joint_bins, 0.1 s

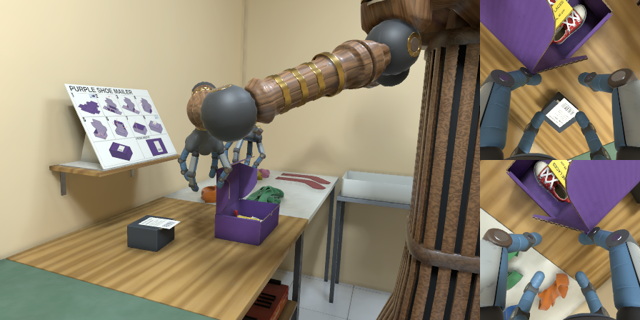R joints 54 86 -103 115 81 -67 61, 631 -179 217, 10 21 -97, 99 2 11, 94, tips 0 -57 179, 57 0 179, 0 57 179, -57 0 179. L joints 55 69 -92 116 71 -84 61, 624 158 218, 10 -21 -97, -99 -1 -10, 94, tips 0 57 179, 57 0 179, 0 -57 178, -57 0 179. Torso joints 397. Base. Camera 80 1184 471, 37 -91 -16, -92 -38 3

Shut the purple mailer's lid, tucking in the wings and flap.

123 127 129 125 130 126 130 123 128 128 128 128 128 128 128 128 128 128 128 128 122 128 129 124 130 127 130 123 128 128 128 128 128 128 128 128 128 128 128 128 128 128 128 128
